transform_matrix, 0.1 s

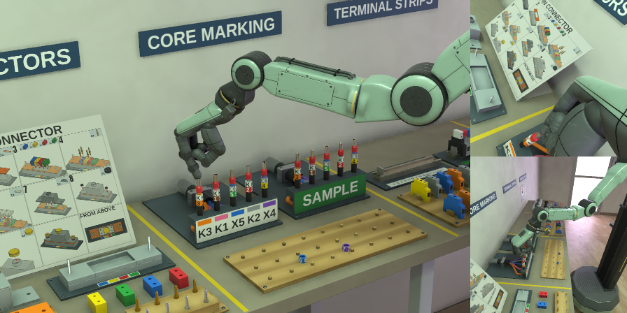R 761 315 157, 0 0 -100, 91 42 0, 0, tips 27 53 96, 23 57 149, 8 52 90, -14 48 80. Base. Camera -478 1261 804, 71 -60 -37, -65 -76 -3
matrix: -0.421 0.907 0.000 0.761 0.907 0.421 0.000 0.315 0.000 0.001 -1.000 0.157; gripper: 0.000; thumb: 0.027 0.053 0.096; index: 0.023 0.057 0.149; middle: 0.008 0.052 0.090; ring: -0.014 0.048 0.080
base: 0.000 0.000 0.000

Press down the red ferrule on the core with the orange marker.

matrix: -0.421 0.907 0.001 0.761 0.907 0.421 0.000 0.315 0.000 0.001 -1.000 0.143; thumb: 0.028 0.054 0.097; index: 0.023 0.056 0.149; ring: -0.014 0.048 0.079
